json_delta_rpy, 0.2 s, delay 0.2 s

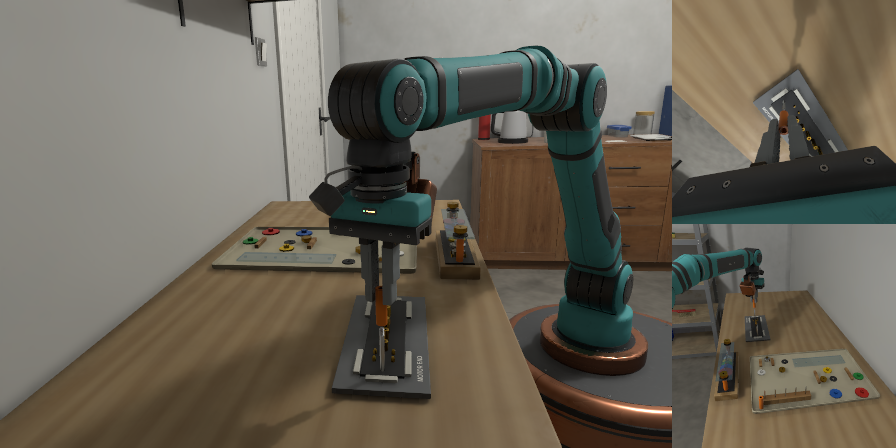R 765 547 923, 0 0 -100, 79 -62 0, 12. Camera 871 1058 1160, -10 -96 -27, -99 12 -5

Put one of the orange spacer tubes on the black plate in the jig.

{"arm": {"position": {"x": 0.2, "y": 0.2, "z": -4.1}, "grip": 0.00}}
